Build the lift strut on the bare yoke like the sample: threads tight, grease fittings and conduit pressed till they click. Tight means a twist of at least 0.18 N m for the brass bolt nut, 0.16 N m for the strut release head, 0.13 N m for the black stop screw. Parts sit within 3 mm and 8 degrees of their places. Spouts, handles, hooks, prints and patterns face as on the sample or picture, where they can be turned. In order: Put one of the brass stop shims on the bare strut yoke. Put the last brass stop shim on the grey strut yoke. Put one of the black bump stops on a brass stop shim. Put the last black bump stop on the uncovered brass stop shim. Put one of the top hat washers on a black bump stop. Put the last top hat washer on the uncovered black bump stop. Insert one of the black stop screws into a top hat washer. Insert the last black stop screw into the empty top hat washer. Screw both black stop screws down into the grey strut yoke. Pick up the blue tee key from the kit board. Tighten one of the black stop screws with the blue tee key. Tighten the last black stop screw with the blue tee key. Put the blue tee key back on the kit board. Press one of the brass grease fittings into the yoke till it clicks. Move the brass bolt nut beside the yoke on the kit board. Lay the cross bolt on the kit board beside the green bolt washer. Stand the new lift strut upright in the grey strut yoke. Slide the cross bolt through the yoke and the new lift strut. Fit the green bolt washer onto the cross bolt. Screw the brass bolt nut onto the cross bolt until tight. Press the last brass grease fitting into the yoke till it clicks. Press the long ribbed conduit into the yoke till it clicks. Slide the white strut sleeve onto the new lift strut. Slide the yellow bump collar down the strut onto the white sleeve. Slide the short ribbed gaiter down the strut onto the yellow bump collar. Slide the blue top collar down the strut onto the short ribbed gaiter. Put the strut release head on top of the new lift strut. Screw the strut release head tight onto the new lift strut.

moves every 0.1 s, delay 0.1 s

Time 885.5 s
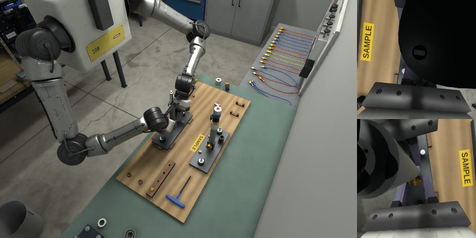C551 R489699402528584546585500447030e400675357 L496703414477584452416507553015e527644514

R498526502
R500521502
R501506501501499501500
R500497499e502501501
R500494497
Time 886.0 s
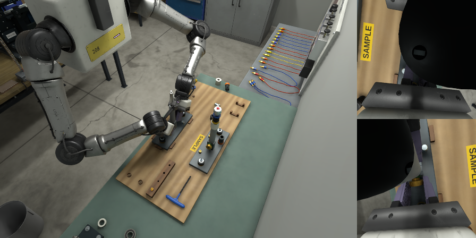C551 R489705402529584546585500447031e397676358 L496703414477584452416507553015e527644514

R500495497499500497500
R500498498496500494500
R501500499494500490500
R502500499492500487500
R501500498490500485500
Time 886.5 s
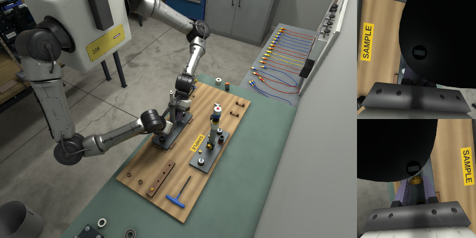C551 R489703402536583542585490448030e395676358 L496703414477584452416507553015e527644514

R501499499490500484500
R502499499490500484500
R502500499490500484500
R502499499490500484500
R502499499491500484500
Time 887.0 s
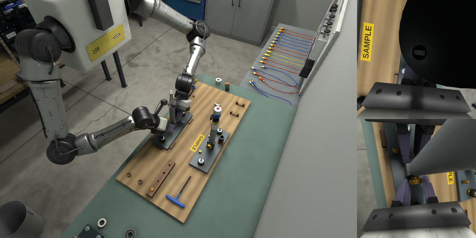C551 R489703401559576527577457453030e386677360 L496703414477584452416507553015e527644514

R502499498491500485500
R501499499491500485500
R501499499493500488500
R500499500495500493500
R501499499
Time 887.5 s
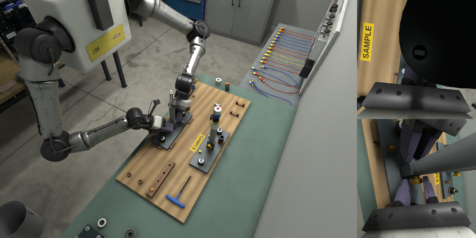C551 R490703401578561516562431462030e378679364 L496703414477584452416507553015e527644514

R501500499500501499500
hold
R500500500500500500500
R500500499500500500487
hold
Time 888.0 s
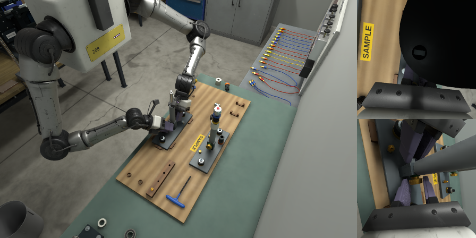C551 R490703401580559515560429463030e377680365 L496703414477584452416507553015e527644514

R501500499
hold
hold
hold
hold
R500500500501500502500 L501499499498499498500
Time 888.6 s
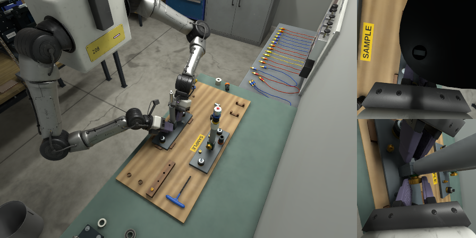C551 R490703401580559515560429463025e377680365 L496703414477584452416507553015e527644514

R500500500503500505500 L501499499497499496500
R500501500507500511490e511497493 L501499499495500492500
R499501501510500516500 L501499499492500488500
R499501501512500520500 L502499499490500485500
R499502501514500522500 L502499499489500483500
